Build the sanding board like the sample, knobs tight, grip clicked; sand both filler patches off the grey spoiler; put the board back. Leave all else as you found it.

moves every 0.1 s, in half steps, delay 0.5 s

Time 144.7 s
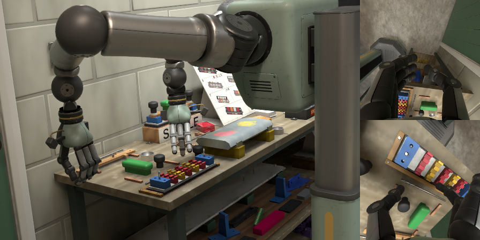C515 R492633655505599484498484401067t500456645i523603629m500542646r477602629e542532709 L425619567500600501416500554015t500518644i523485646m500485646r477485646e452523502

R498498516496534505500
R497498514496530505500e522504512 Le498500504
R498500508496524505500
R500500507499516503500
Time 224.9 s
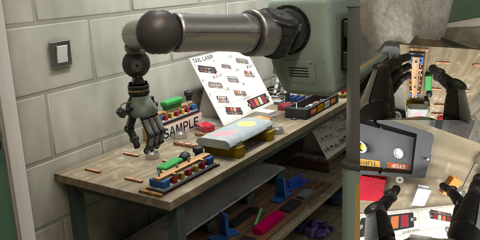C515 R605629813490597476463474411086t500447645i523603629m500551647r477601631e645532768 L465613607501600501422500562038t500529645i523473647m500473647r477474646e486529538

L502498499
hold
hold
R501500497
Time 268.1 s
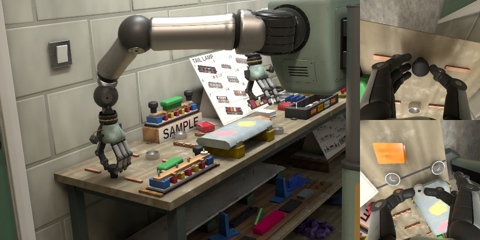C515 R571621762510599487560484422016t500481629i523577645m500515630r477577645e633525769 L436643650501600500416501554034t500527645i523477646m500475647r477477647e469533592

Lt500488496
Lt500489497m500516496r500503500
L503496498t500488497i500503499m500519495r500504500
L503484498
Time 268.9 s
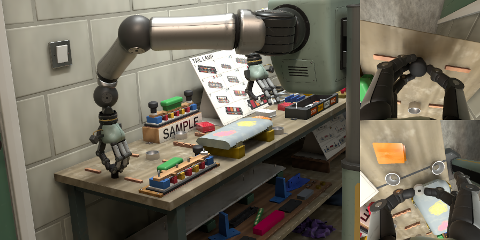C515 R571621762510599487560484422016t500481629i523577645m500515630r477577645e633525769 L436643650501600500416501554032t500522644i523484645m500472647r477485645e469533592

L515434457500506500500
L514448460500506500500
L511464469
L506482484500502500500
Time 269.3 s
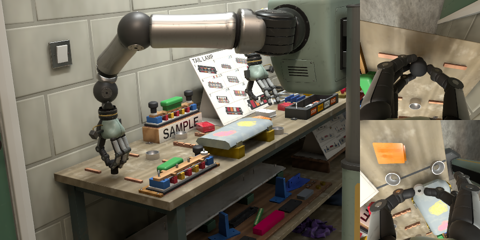C515 R571621762510599487560484422016t500481629i523577645m500515630r477577645e633525769 L437638649501600500416501554031t500522644i523485644m500473647r477486645e470530590

hold
hold
hold
B500501500
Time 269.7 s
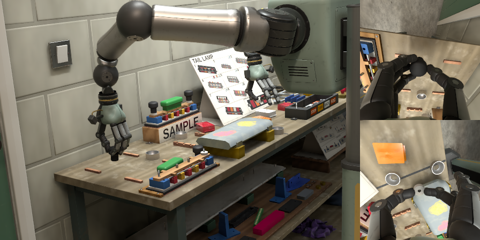C515 R571621762510599487560484422016t500481629i523577645m500515630r477577645e633525769 L439624640500600500418500558031t500522644i523485644m500473647r477486645e471523578

B500507500
B500519500
B500532500
B501544500
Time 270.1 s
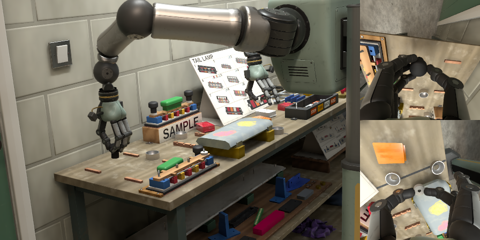C515 R571621762510599487560484422016t500481629i523577645m500515630r477577645e633525769 L439622639500600500419500558031t500522644i523485644m500473647r477486645e471522577

B501554500
B501559500
B501563500
B501561500
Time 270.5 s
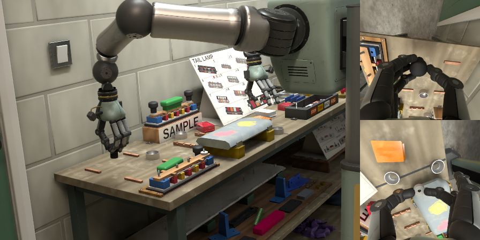C515 R569622760509599486560484422016t500481629i523577645m500515630r477577645e631525766 L438622638500600500419500558031t500522644i523485644m500473647r477486645e469522574

B500558500
B500551500
Li500501500m500519494r500503498 B501541500
B501530500
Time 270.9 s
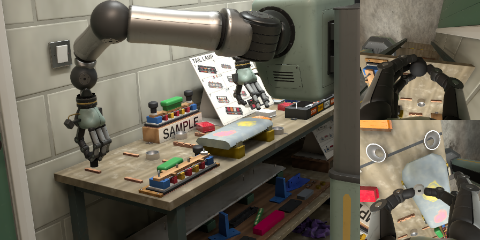C515 R555621742510599487560484422016t500481629i523577645m500515630r477577645e617525749 L423623619500600500419500558031t500522644i523485644m500473647r477486645e456523557

B500516500
hold
hold
hold
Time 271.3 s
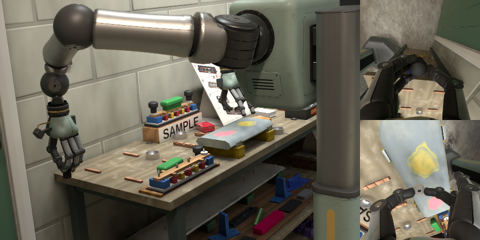C515 R539621722510599487560484422016t500481629i523577645m500515630r477577645e602525729 L408623599500600500419500558031t500522644i523485644m500473647r477486645e440522537

hold
hold
hold
hold
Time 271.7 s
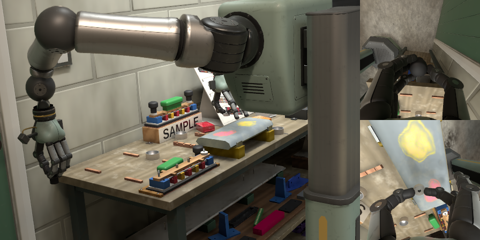C515 R534621715510599487560484422016t500481629i523577645m500515630r477577645e597525722 L403623592501600500419500558031t500522644i523485645m500473647r477487644e435522531

hold
hold
R492500481
R477500458500498500500
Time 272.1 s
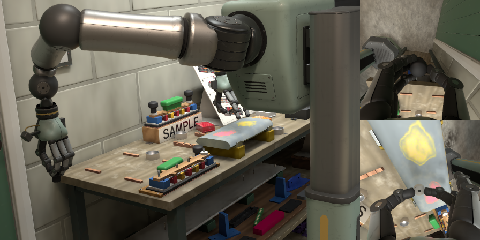C515 R535621716510599487560484422016t500481629i523577645m500515630r477577645e597525722 L404622593500600500419500558031t500522644i523485645m500473647r477487644e435522531

R462500434500494500500
R451500417501494502500 Lr500501500
R448500410499494503500
R447500408498494501500e421492492
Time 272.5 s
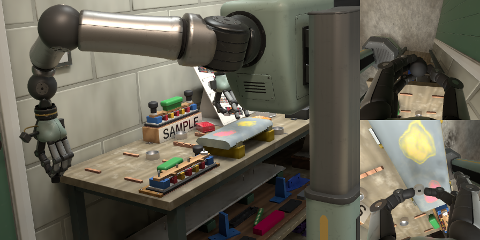C515 R535621715510599487560484421016t500481629i523577645m500515630r477577645e596525722 L403622593500600500419500558031t500522644i523485645m500473647r477487644e435522531

R447502408498494501500
R447502408499494503500
R447500408499494503500
R447500408498494501500
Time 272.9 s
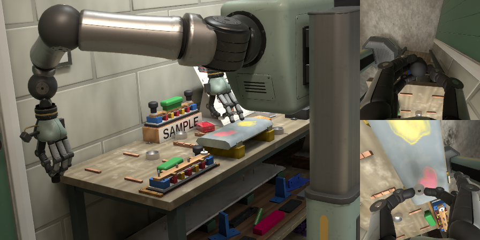C515 R526622700510599488563484424016t500481629i523577645m500515630r477577645e585525722 L403623593500600500419500558031t500522644i523485645m500473647r477487644e435522531

R447502408498494501500e408500465
R447502408499494503500
R447500408501494502500
R447500408498494501500
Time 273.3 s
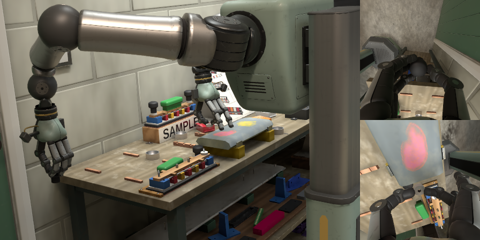C515 R515622683509599488566485426016t500481629i523577645m500515630r477577645e572524720 L403623593500600500419500558031t500522644i523485645m500473647r477486644e435522531

R449502407498492501500
R448502410499494503500
R448502410499494503500e423502431
R448502410499494503500
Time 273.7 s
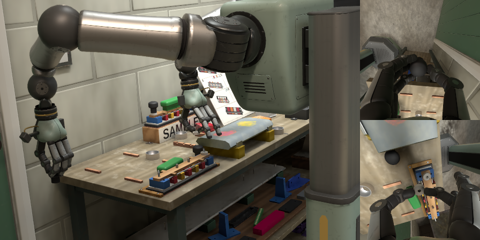C515 R503623663509599488569485430016t500481629i523577645m500515630r477577645e552524713 L403623593500600500419500558031t500522644i523485645m500473647r477486644e435523531

R448502410499494503500
R451504415498494501500
R458506429498494501500
R467510443499496503500m500494497
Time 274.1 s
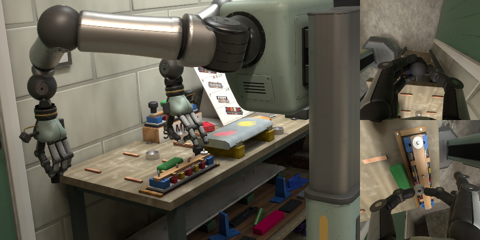C515 R490624640509599489573485433016t500481629i523577645m500515630r477577645e530526697 L403623593500600500419500558031t500522644i523485645m500473647r477486644e435523531

R478516459
R488518474501498502500
R494518487
R498518494
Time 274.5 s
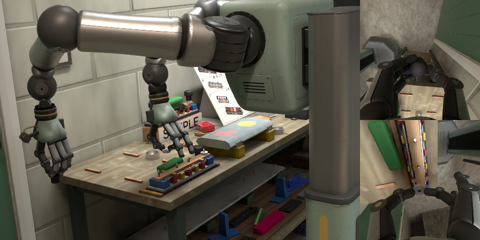C515 R480625623510599489576485437016t500481629i523577645m500515630r477577645e519527684 L403623593500600500419500558031t500522644i523485645m500473647r477486644e435522531

hold
hold
hold
hold
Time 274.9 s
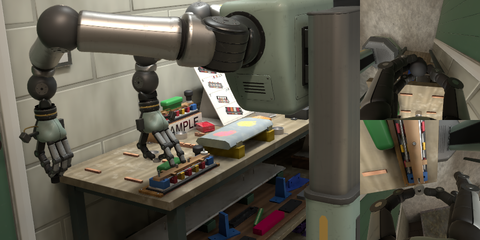C515 R474628613509599489578486439016t500481629i523577645m500515630r477577645e513531673 L403623593500600500419500558031t500522644i523485645m500473647r477486644e435522531

hold
R504500502
hold
hold
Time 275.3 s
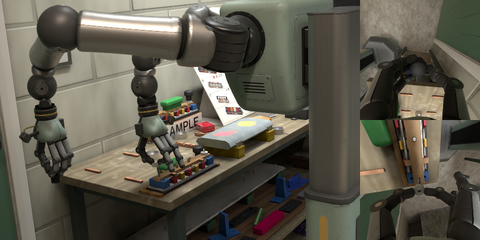C515 R474630613509599489578486439016t500481629i523577645m500515630r477577645e513532673 L403623593500600500419500558031t500522644i523485645m500473647r477486644e435522531

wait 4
R506500501
R508504502497500499500
R508506502496500501500
R508508502496500501500 Lm500520494
R508508502496500501500
R507508500
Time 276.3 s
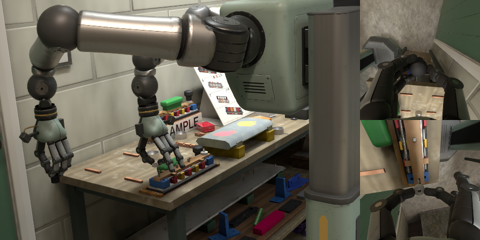C515 R474631613509599489578486439016t500481629i523577645m500515630r477577645e513532673 L403623593500600500419500558031t500522644i523485645m500473647r477486644e435522531

R506508501
R503508501
R503508501
R504510499
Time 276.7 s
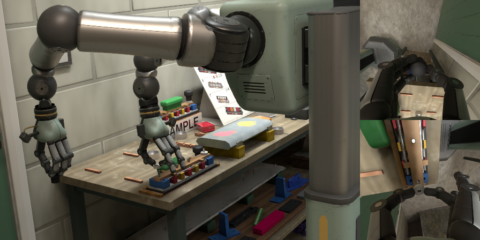C515 R475632613509599487578485439016t500481629i523577645m500515630r477577645e514533675 L403623593500600500419500558031t500522644i523485645m500473647r477486644e435522531

R504510499
R503508501
R503508501
R503510501
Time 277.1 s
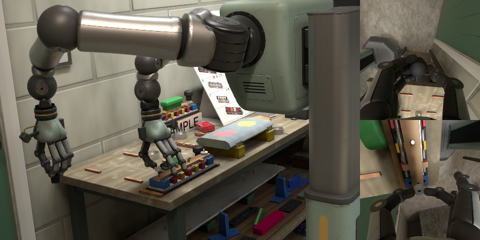C515 R475634613509599486578484439016t500481629i523577645m500515630r477577645e514535676 L403623593500600500419500558031t500522644i523485645m500473647r477486644e435522531

R503510501
R503508501
R503506501
hold
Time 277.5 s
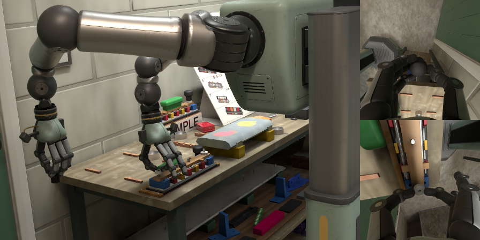C515 R475637613509599486578484439016t500481629i523577645m500515630r477577645e514537676 L403623593500600500419500558031t500522644i523485645m500473647r477486644e435522531

hold
R503498501
hold
hold
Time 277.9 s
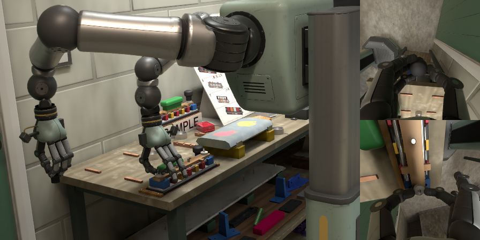C515 R475639613509599486578484439016t500481629i523577645m500515630r477577645e514538676 L403623593500600500419500558031t500522644i523485645m500473647r477486644e435522531

hold
hold
hold
Rt500503499m500495498
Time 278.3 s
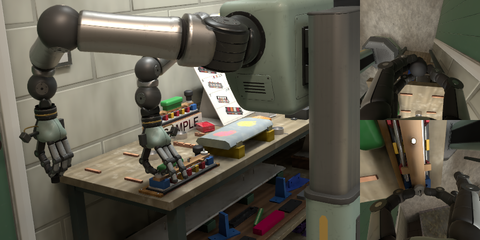C515 R475639613509599486578484439016t500481629i523577645m500515630r477577645e514538676 L403623593500600500419500558031t500522644i523485645m500473647r477486644e435522531

R504500499500502500500t500501499m500498499
Rt500499500m500501500
Li500500501m500520493
Rt500498500
Rm500502500
Rt500496500m500504500
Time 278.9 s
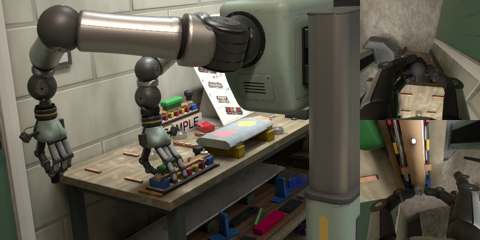C515 R475639613509599486578484439016t500481629i523577645m500515630r477577645e514538676 L403623593500600500419500558031t500522644i523485645m500473647r477486644e435522531

R503496501t500494500i500508496m500506500r500508496
R503488501t500496500i500514492r500516491
R503478501t500498500i500519488r500517491
R503468501500498500500i500515490r500516490
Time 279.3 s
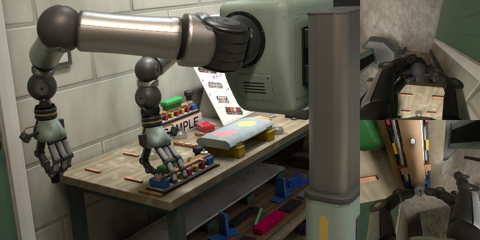C515 R475639613509599486577484438019t500480629i523577645m500516630r477577645e514538676 L403623593500600500419500558031t500522645i523485645m500473647r477486644e435522531

R503464501i500511492r500511492
R503462501i500507494
R503464501i500505496r500503497
R503478501r500502498
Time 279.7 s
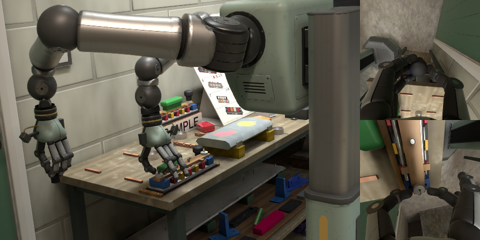C515 R476638613509599486577484438028t500476629i523586641m500522630r477587640e514538676 L403623593500600500419500558031t500522645i523485646m500473647r477486644e435522531

Rr500502498
Rr500504496
Lt500488496i500501499
hold
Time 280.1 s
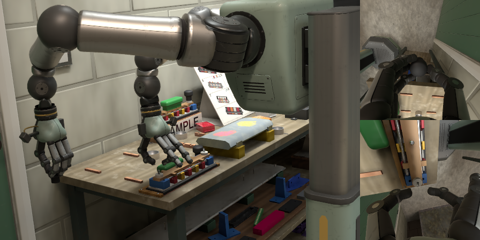C515 R476629613509599486578484439029t500475629i523601630m500522630r477601631e515532677 L403623593500600500419500558031t500522645i523485646m500473647r477486644e435522531

Rt500495506i500496503m500506506r500499500
Rt500481515i500487510m500522515r500490507
Rt500463517i500478514m500540516r500485510
Rt500458511i500476514m500544509r500483510
Rr500489505
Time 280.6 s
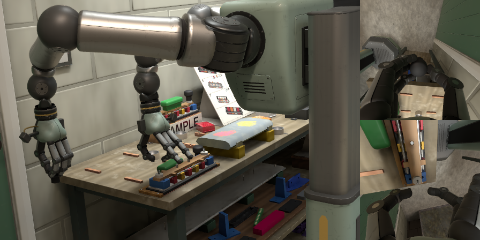C515 R475629613509599486578484439029t500475629i523603629m500522630r477600631e515532677 L403623593500600500419500558031t500522645i523485645m500474647r477486644e435522531

Rt500480499
Rt500490498m500505499
hold
R504498502t500501499i500497500m500498500r500499498
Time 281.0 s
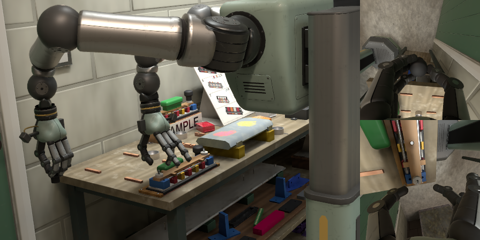C515 R475629613509599486578484439081t500452645i523587640m500551647r477585642e515532677 L403623593500600500419500558031t500522645i523485645m500474647r477487644e435522531

R508498512501502502500t500505500i500494500m500494500r500496498
R515498526501506502500t500509500i500491500m500491500r500492498
R521498543501510502500t500510500i500490500m500490500r500492498
R527498559502512503500t500510500i500490500m500490500r500492499
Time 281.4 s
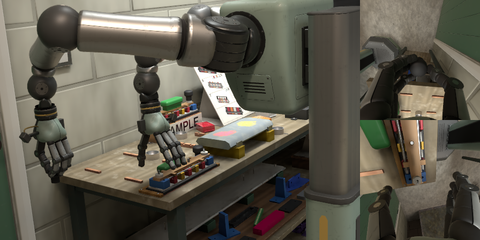C515 R475629613509599486578484439126t500427646i523575646m500573647r477573649e515532677 L403623593500600500419500558031t500522645i523485645m500474647r477487644e435522531

R532498567504512502500t500508500i500490500m500489500r500491500
R534498571506514501500t500506500i500489500m500489500r500490500
R535498572506514501500t500505500i500489500m500488500r500489500
R534498574504514502500t500506500i500489500m500489500r500490500e546490549
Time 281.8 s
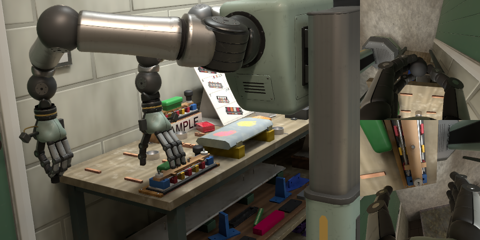C515 R477629617508599486576485437116t500432645i523567647m500566647r477566648e518532682 L403623593500600500419500558031t500522645i523485645m500474647r477487644e435522531

R534498574504514502500t500507500i500489500m500488500r500490500
R534498574506516501500t500508499i500488500m500488500r500489500
R535498572506516501500t500509499i500488500m500489500r500489500
R534496574506514501500t500509500i500495500m500495500r500489500
